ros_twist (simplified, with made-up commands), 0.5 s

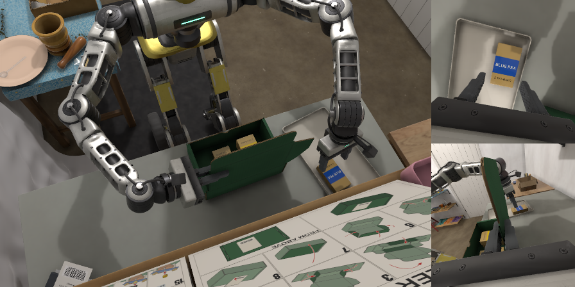R 573 -96 993, -1 98 -21, 100 1 0, 8. L 622 235 868, 21 3 -98, 12 -99 0, 68. Base. Camera 859 -235 1821, -39 17 -90, 37 93 1

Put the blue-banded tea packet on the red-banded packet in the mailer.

right_twist: {linear: {x: 0.000, y: 0.000, z: 0.000}, angular: {x: 0.00, y: 0.00, z: 0.00}}
right_gripper: {position: 0.004}
left_twist: {linear: {x: 0.042, y: 0.006, z: -0.011}, angular: {x: 0.01, y: 0.01, z: 0.02}}
left_gripper: {position: 0.068}
cmd_vel: {linear: {x: 0.000, y: 0.000}, angular: {z: 0.000}}
